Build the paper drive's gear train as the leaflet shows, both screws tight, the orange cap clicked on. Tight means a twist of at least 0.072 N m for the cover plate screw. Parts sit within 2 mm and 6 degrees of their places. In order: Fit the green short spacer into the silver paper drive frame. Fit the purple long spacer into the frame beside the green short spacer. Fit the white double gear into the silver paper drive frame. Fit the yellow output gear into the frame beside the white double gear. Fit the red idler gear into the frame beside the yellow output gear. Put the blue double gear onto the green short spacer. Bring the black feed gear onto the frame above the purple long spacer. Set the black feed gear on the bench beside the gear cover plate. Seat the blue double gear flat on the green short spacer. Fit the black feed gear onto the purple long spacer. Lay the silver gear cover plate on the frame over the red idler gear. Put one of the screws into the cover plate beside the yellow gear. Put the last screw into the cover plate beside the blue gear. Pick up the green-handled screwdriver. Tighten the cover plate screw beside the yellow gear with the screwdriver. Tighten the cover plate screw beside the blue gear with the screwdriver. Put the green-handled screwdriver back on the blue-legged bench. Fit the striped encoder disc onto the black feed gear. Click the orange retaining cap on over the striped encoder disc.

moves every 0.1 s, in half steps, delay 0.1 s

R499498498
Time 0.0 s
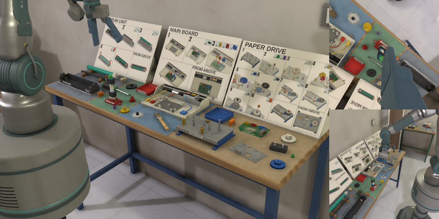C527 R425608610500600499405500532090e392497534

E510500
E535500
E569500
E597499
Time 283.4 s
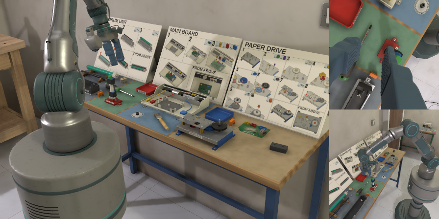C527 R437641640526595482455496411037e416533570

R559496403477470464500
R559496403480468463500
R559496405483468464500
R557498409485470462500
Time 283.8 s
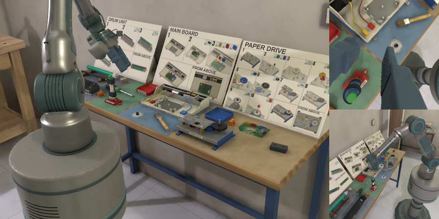C527 R449641619554581478475490404037e414527562

R550514419487474466500
R540536432489478471500
R531564451494484480500
R521588465496488486500
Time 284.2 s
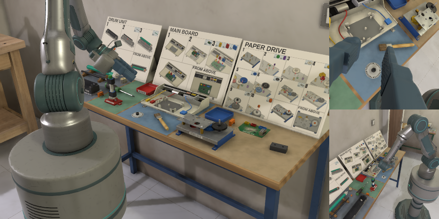C527 R460646603574565484491486401037e412525559

R516596473497492488500
R513590475497492490500
R511570477499494494500
R509548483499496496500
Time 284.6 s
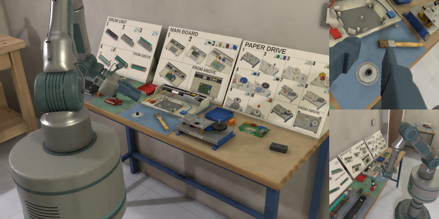C527 R463666598581558488496484401037e411537574

R504524488
hold
hold
hold
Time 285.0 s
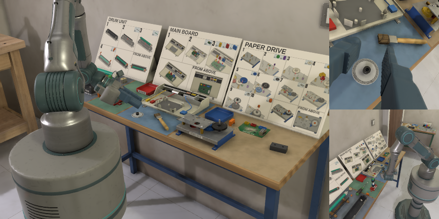C527 R464671596582556488497484401037e411542580

R502514500500500500486
R504528503500500500481
R502530502
R500524500
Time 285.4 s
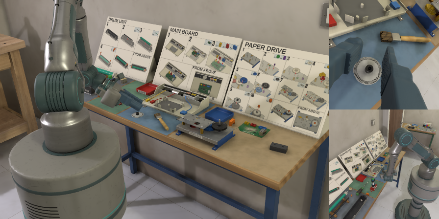C527 R464675597582556488497484401025e411545582

R500520500
R502518500
R502514502
R500510502
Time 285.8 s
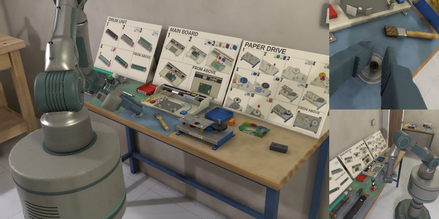C527 R464679598582556488497484401018e411550586

R500504502
hold
hold
R500500500502500500491
R500500500502500500491
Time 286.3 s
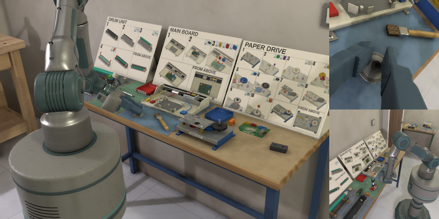C527 R464680598582556488497484401018e411551587

R500500498502498502493
hold
R500500498500500500500
hold
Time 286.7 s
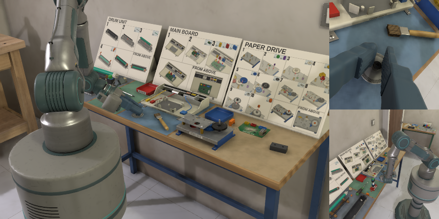C527 R464680598582557489498485401013e411551586

hold
hold
hold
R500478498
R505456495
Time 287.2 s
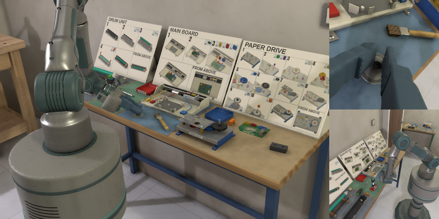C527 R464680598582556489497484401013e411551586

R522444482500504500500
R540446469500508500500
R560444458500512500500
R571442446500514500500
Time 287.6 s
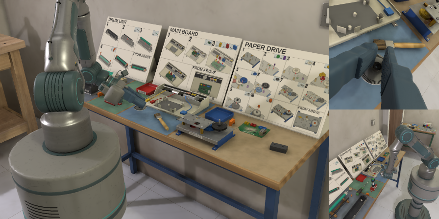C527 R468670595581557486495484401012e414542579

R578446442500514500500
R581456440500514498500
R583474438500516498500
R585488436500518498500
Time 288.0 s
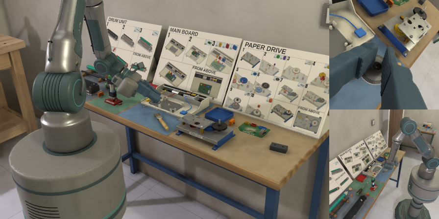C527 R487659581579557477483485403012e427532568

R589496436500518498500
R589498434500518500500
R589498433500516500500
R587496434500516498500
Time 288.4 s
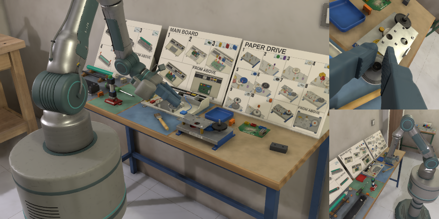C527 R506658567575558467470484406012e441531562

R587494436500518498500
R586492437500518498500
R586486435500516498500
R584480436500516498500
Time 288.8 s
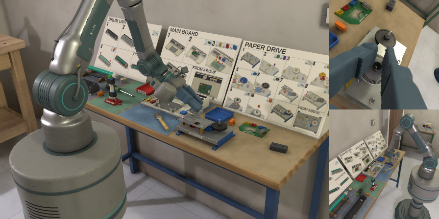C527 R523657555570557458459484410012e454532555

R577482444500516498500
R564490453499514498500
R541508470
R516522486
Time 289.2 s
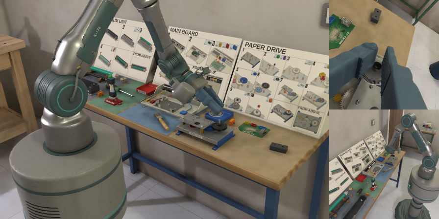C527 R541655542565557450448484416012e464533547

R503516497
hold
hold
hold
hold
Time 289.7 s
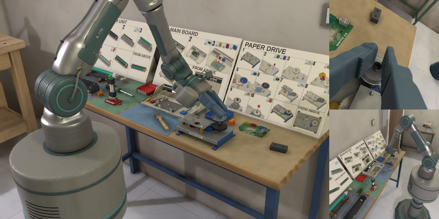C527 R542658541565557450449484416012e467536548

hold
R494498502
hold
hold
hold
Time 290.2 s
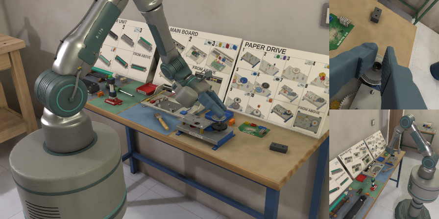C527 R542658541565557450449484416012e467536548

R499500496501502497500
R501502496503502497500
R501502496503500497500
R497504497
R497506499
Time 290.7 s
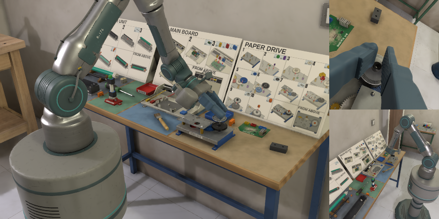C527 R542659541566556450448487416012e468536548

R497506499
R497506499
hold
hold
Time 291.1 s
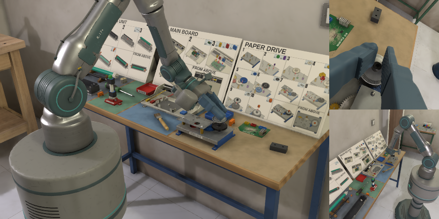C527 R542659541566556450448487416012e468537549

R497500499
R497494499
R499494498
hold
hold
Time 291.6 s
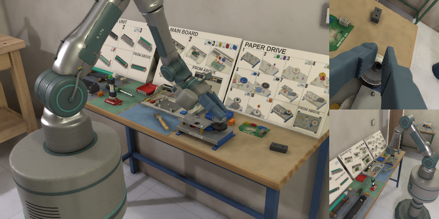C527 R542659541566556450448487416012e468537548

R497500499
R497504499
R497504499
R497502499
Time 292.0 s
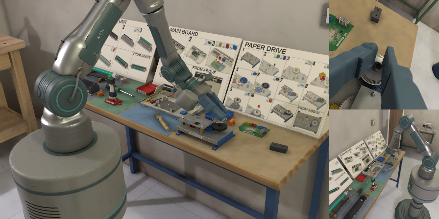C527 R542660541566556450448487416012e469537548

hold
hold
hold
R498510501
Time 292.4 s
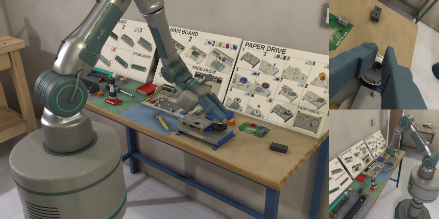C527 R543660540566556450448487416012e469538549

R498520501
R498514501
hold
hold
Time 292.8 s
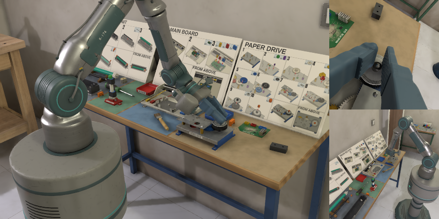C527 R543664541566556450448487416012e471540550

R497498499500500500506
hold
hold
R497496499
hold
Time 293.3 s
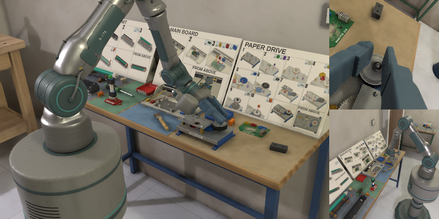C527 R543664541566556450448486416018e471540550

hold
R497476497
R494456500503502501527
R475454518503510503500
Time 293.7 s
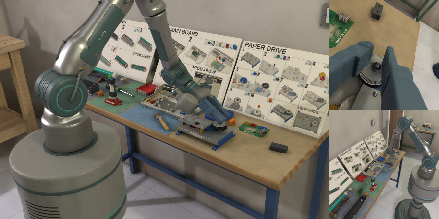C527 R543662541566556450448486416018e470539549

R456464541503518507500
R441480565505524511500
R430494576509530514500
R423500580509532513500
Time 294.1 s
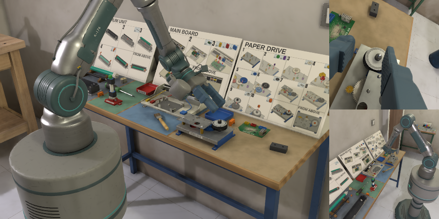C527 R535655549557561445439486422045e462534551

R422502582511534514500
R421502581510534515500
R422500582511534514500
R422500583512532513500
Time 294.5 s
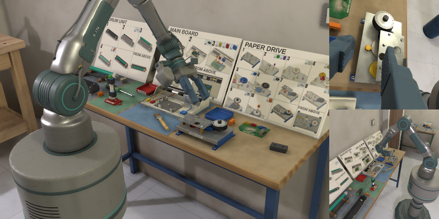C527 R521655565539569439425485436045e457537559

R421500582513532512500
R421502583514534512500
R421502583514534511500
R422500585513534509500
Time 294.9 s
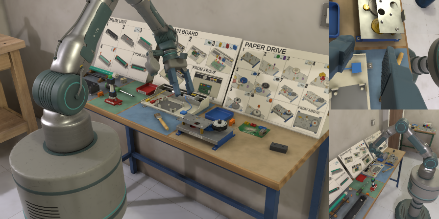C527 R504655583518577438413483454045e454541566

R423500585514534508500
R424500585516534508500
R423500584517534507500
R425500586517534506500
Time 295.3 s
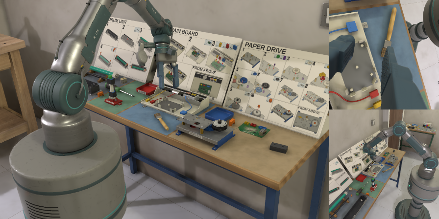C527 R488656602498583444405481475045e451545572

R425500587517534505500
R425500586517534506500
R426500585517534505500
R425500587518534502500
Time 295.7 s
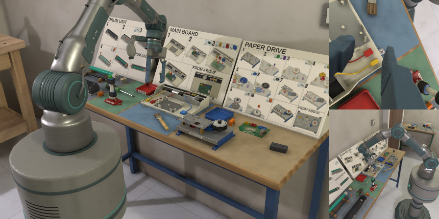C527 R472656621483589457402480497045e447548577

R424500587518534501500
R426500588518534502500
R427500586518534500500
R430500587518534499500
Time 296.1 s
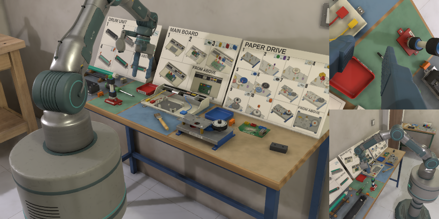C527 R454656642473593476405477521045e442550580

R430500586518534498500
R430504587518534497500
R431512584518534496500
R436528580516532496500
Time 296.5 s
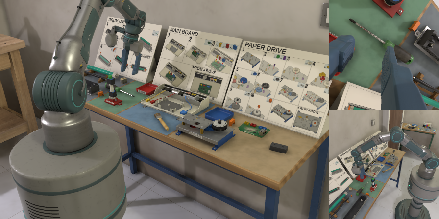C527 R439657662471595494412475541045e435551584

R440540578515530495500
R442548573515528494500
R445550567513526494500
R459542553512522496500
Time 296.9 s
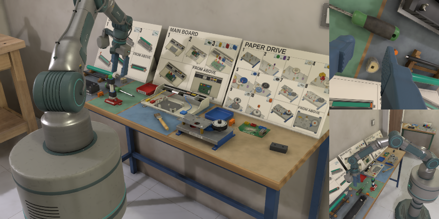C527 R426665679475596510422474557045e427557589

R471530537509516498500
R486514517
hold
hold
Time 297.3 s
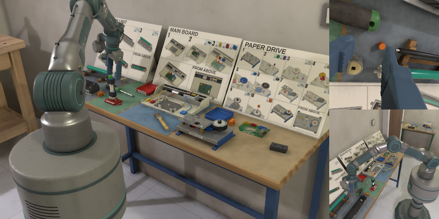C527 R419672688479596517428473564045e423563593

R503496497501500499500
hold
R500498497
hold
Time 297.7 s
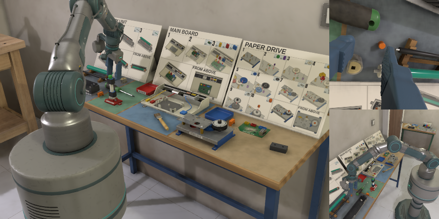C527 R419672688480596518428473564045e423563593

hold
R502496496
R503498495
hold
hold
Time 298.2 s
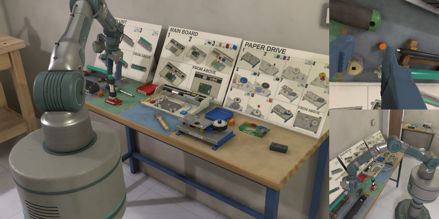C527 R419672688480596518428473564045e423563593

hold
R493512507500500500482
R486526515500500500473
R485534516
R489528512
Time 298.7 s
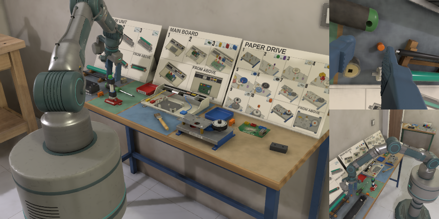C527 R418675690480596518428473564038e422566595

R495524504
R499522499
R502518496
R502514496
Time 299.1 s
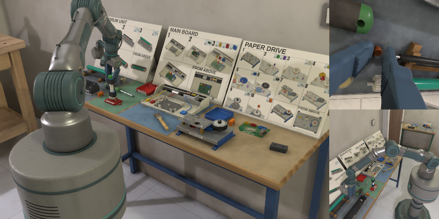C527 R416682692480596518428473564018e421572597

R503506497
R502500496
hold
R502496496501502501492
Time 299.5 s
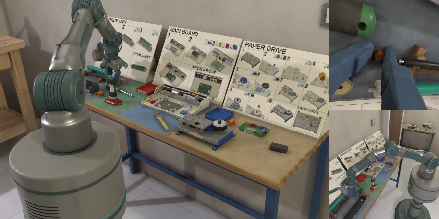C527 R416684691480596518428473564018e422573598

hold
R501496499500500500500
hold
R500498497
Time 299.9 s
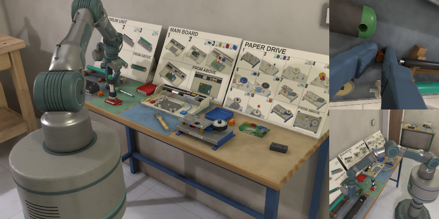C527 R417684691479596519429472564013e422573598

hold
hold
hold
R502474496
R506452492
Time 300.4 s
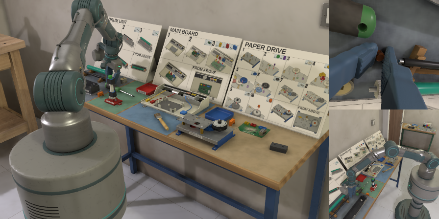C527 R417684691479596518428472564013e422573598

R517442480500502500500
R529448466500504500500
R545450448500506500500
R558454433500508500500
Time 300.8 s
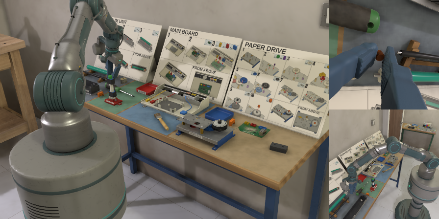C527 R420674688480596519429472565013e423563593

R566470424500510500500
R569488419499512501500
R570498417497512500500
R569498417499512499500
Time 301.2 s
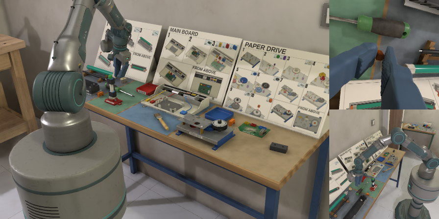C527 R433668672481596521435472570013e430549583

R569498417499512499500
R570498418498510499500
R570498417500510500500
R570498417500512500500
